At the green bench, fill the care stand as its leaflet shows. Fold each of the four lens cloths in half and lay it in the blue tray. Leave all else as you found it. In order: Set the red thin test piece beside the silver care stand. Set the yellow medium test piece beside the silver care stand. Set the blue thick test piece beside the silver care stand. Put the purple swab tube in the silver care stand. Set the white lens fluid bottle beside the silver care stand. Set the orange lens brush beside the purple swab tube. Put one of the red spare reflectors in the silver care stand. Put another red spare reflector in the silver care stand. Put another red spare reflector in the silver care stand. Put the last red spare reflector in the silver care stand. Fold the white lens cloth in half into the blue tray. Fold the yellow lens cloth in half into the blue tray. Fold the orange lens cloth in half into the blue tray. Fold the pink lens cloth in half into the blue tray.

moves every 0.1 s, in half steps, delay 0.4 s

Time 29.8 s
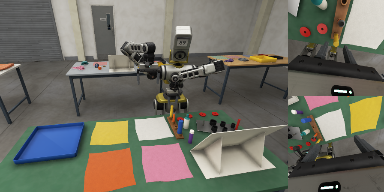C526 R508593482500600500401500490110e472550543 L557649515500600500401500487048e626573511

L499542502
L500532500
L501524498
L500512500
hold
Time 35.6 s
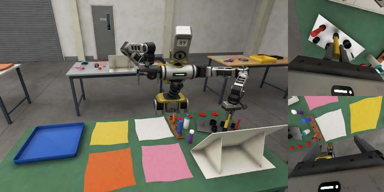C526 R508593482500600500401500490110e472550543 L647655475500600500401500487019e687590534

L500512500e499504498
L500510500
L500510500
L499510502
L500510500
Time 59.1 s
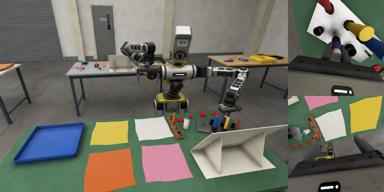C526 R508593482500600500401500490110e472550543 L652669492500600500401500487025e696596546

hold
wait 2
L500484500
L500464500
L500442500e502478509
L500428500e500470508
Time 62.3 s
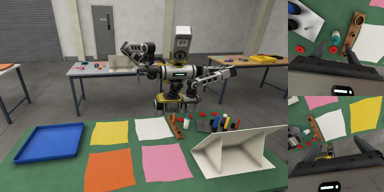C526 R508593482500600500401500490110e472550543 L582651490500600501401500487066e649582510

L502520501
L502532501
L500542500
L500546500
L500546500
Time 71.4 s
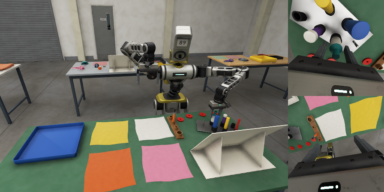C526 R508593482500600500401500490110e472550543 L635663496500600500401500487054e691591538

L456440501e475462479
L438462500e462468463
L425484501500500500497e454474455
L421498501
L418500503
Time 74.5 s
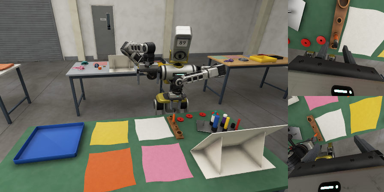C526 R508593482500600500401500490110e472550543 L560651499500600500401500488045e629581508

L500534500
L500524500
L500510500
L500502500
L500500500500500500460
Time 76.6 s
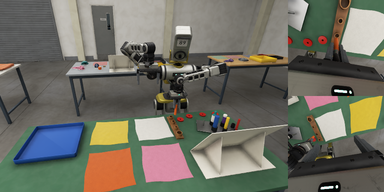C526 R508593482500600500401500490110e472550543 L563642498500600500401499488016e633575510

L581486493e570494523
L583494491e569498527
L583498491e569508527
L583500491e568510531
L585500492
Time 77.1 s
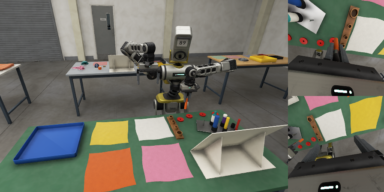C526 R508593482500600500401500490110e472550543 L583632496499600500401499488016e652571516

L583500491
L583500491
L583500491
L585500492e551512543
L585500492
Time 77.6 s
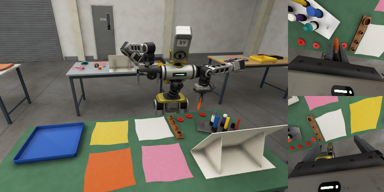C526 R508593482500600500401500490110e472550543 L604631494499600500401499488016e668573523

L583500491
L583502491
L583500491
L583500491
L583500491e525512538
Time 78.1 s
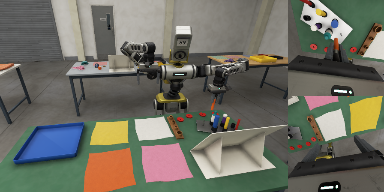C526 R508593482500600500401500490110e472550543 L630632491499600500401499488016e686579537

L583500491e521510537
L583502491e518512532
L579516492
L570532492
L547556494
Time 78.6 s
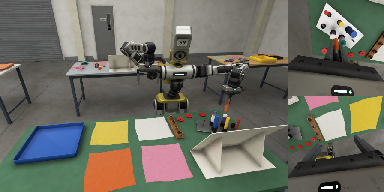C526 R508593482500600500401500490110e472550543 L653632489499600500401499488016e694584548

L525572499
L510572501
L502564501
L498550499
L498536499
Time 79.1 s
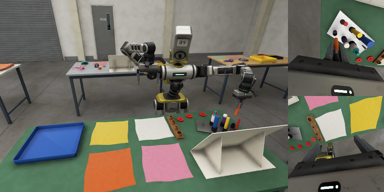C526 R508593482500600500401500490110e472550543 L668641487500600500401500488016e698589553

L500518500
hold
hold
hold
L500502500
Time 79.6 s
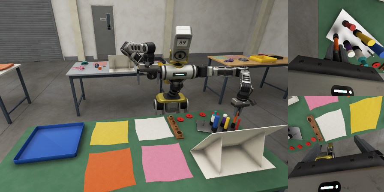C526 R508593482500600500401500490110e472550543 L669656487500600500401500488016e699594553

L500506500
L500508500
L500510500
L500510500
L500510500
L500510500
L500510500
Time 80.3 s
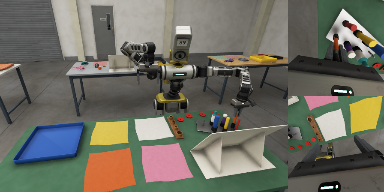C526 R508593482500600500401500490110e472550543 L669657487500600500401500488016e699595553

L500510500e499496498
L500512500
L500510500
L502510501
L502510501
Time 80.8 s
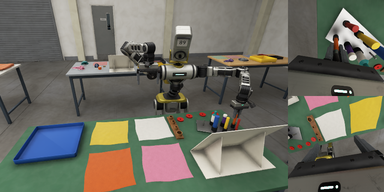C526 R508593482500600500401500490110e472550543 L669660487500600500401500488016e699595552

L499510502
L499510502
L500510500
L500510500
L500510500
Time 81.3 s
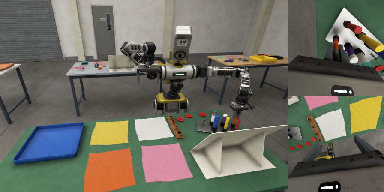C526 R508593482500600500401500490110e472550543 L669663488500600500401500488016e698596552

L500510500
L500510500
L500508500
hold
hold
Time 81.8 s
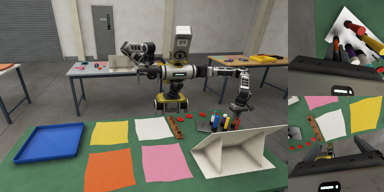C526 R508593482500600500401500490110e472550543 L669666488500600500401500488016e698596552

L500504500500500500530
hold
hold
hold
hold
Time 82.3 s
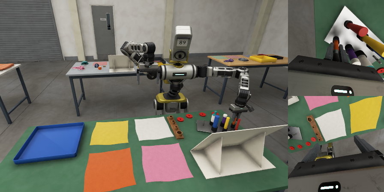C526 R508593482500600500401500490110e472550543 L669667488500600500401500488016e698597552

hold
R500496500 L501494498
R500482500e500482500 L500482500e500478500
R500466500e500464500 L500466500e500460500
R500456500e500456500 L500454500e500456500
R500454500e502456501 L500454500e500458500
R500456500e500458500 L500458500e500458500
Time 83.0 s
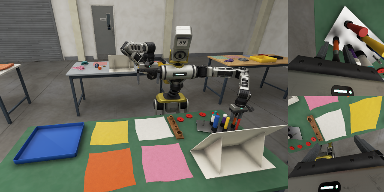C526 R508591482500600500401500490110e472548543 L669665488500600500401500488046e698595552

R500468500e498464499 L500470500e501462498
R500486500e498480499 L500486500
hold
hold
hold
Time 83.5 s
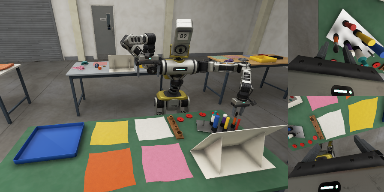C526 R508579482500600500401500490110e472537543 L669654488500600500401500488046e698583552

hold
L497500518500496500500
L494500536500490500503
L492502554500488500500
L489506565500486500504
L491508556500478500500
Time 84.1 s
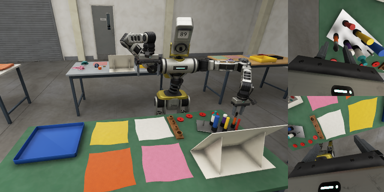C526 R508579482500600500401500490110e472536543 L669653488500600500401500487046e699583553

L491510541500472500504
L491514535500470500500
L491518533500470500504
L491518535502468501500
L489518534500468500503
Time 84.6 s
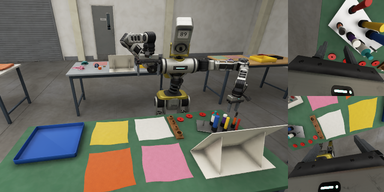C526 R508579482500600500401500490110e472536543 L667655501500600500403500474053e702585563

L488518536500468500500
L488518536500468500504
L488520536500470500500
L488520536502470501504
L488518536500468500500
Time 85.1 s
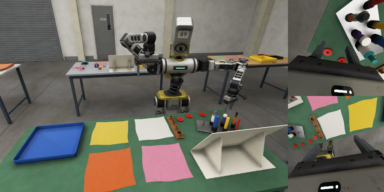C526 R508579482500600500401500490110e472536543 L664659511500600499415500447064e703587569

L488518536500468500503
L488518536500468500500
L491518535500468500504
L492516531500470500500
L491516527500470500500
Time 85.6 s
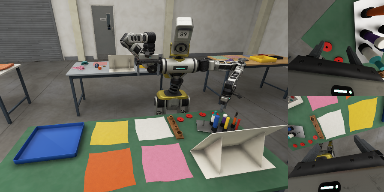C526 R508579482500600500401500490110e472536543 L661665522501600500438500421075e704590577

L491524527500474500500
L490532530499478502500
L493530525500482500500
L496524515500488500500
L498514508500494500500
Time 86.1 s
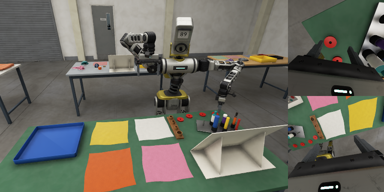C526 R508579482500600500401500490110e472536543 L658670531501600500464500407079e704591581

hold
hold
hold
L500504500
L499508502
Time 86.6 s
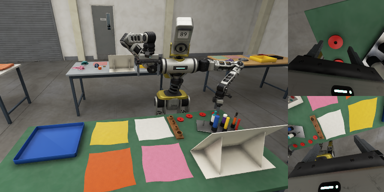C526 R508579482500600500401500490110e472536543 L657676536501600500476500403079e704592581

L499514502
L501518502
L501520502
L500520500
L498518499
L500518500
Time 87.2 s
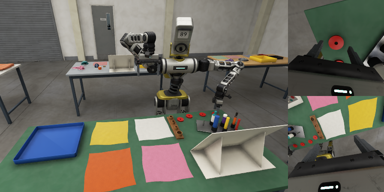C526 R508579482500600500401500490110e472536543 L656678536501600500475500403079e704592580

L502514501
L500508500
hold
hold
L500502500500500500460
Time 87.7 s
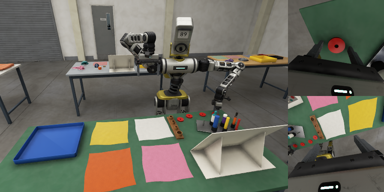C526 R508579482500600500401500490110e472536543 L657684536501600500475500403079e704593577

L500502500500500500460
L500502500500500500460
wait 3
L500502500502500501460
L500502500502500501490
L500502500500500500490
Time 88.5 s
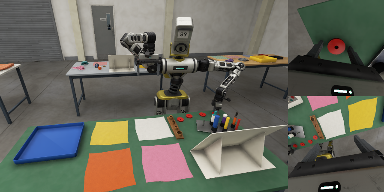C526 R508579482500600500401500490110e472536543 L656684536501600499475500403053e704593577

L500502500500500500490
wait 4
L500484500
L495466497
L478454490
L460450481
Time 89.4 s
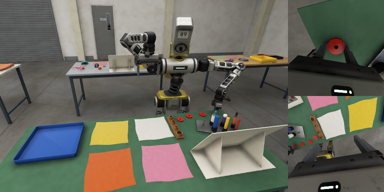C526 R508579482500600500401500490110e472536543 L656684536501600500476500403053e704593576

L441458472
L428468466
L424474465
L425476463
L427476457
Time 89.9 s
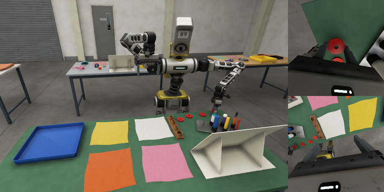C526 R508579482500600500401500490110e472536543 L650674533500600500476500403053e703592570

L432476451
L441478443
L450480433e456490432
L460484425e459488443
L469486421e459488452
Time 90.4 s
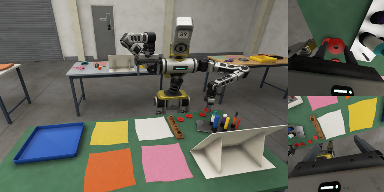C526 R508579482500600500401500490110e472536543 L629667522501600500475500403053e694592542

L477488425
L483490433
L487494449
L491496464
L496498482
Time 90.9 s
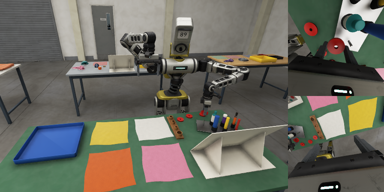C526 R508579482500600500401500490110e472536543 L618662505501600501476501403053e684590529

hold
L500500500
hold
hold
L500504500
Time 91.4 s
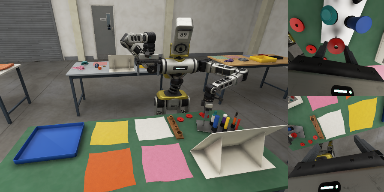C526 R508579482500600500401500490110e472536543 L615660492500600500475500403053e678590523

L500508500
L500510500
L500510500
L500510500
L500510500
L500512500
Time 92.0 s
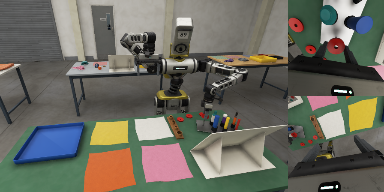C526 R508579482500600500401500490110e472536543 L615662492500600500476500403053e678591523

L500512500
L500510500
L500510500
L502512501
L500512500
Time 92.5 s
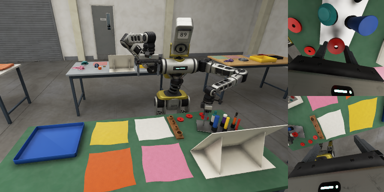C526 R508579482500600500401500490110e472536543 L615665492500600500476500403053e678592523

L500510500
L500510500
L500510500
L500510500
L500512500
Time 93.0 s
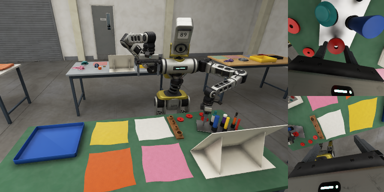C526 R508579482500600500401500490110e472536543 L615668492500600500476500403053e677594523

L500512500
L500510500
L500510500
L500510500e495498497
L500510500
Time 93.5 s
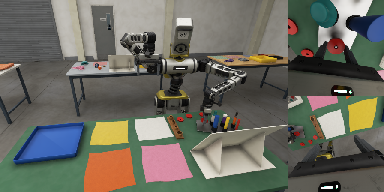C526 R508579482500600500401500490110e472536543 L615671492500600500476500403053e677596522

L500510500
L500512500
L500510500
L500510500
L500512500
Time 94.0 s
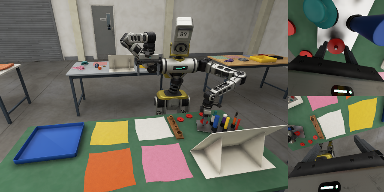C526 R508579482500600500401500490110e472536543 L615674492500600500476500403053e677596522

L500512500
L500510500
L500510500
L500510500
L500512500
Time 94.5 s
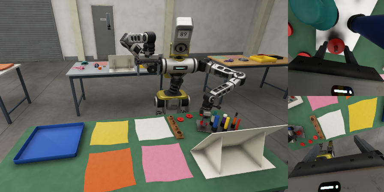C526 R508579482500600500401500490110e472536543 L615677492500600500476500403053e676598522

L500512500
L500510500
L500510500
L500510500
L500500500
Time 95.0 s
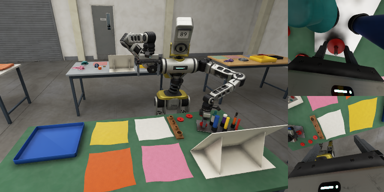C526 R508579482500600500401500490110e472536543 L615680492500600500476500403053e675600522

hold
hold
hold
hold
hold
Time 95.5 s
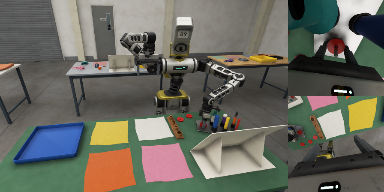C526 R508579482500600500401500490110e472536543 L615681492500600500475500403053e675600522

L500500500500500500519
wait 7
L500484500
L500466500
L499446502
L502436507500500500503
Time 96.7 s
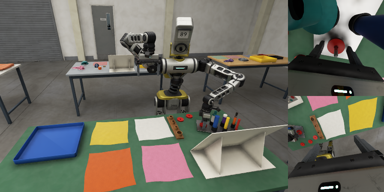C526 R508579482500600500401500490110e472536543 L615681492500600500476500403072e675600522

L508446531
L514466556
L518488571e533490532
L521500576500500500503e534494536
L520508578e533502538
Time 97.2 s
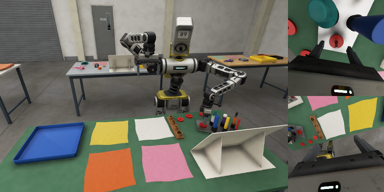C526 R508579482500600500401500490110e472536543 L615671493500600500476500403075e678595523

L522514579e531508539
L523522575e530514541
L525528569e528516543
L523532560e523518539
L521532551502500501503e517516536
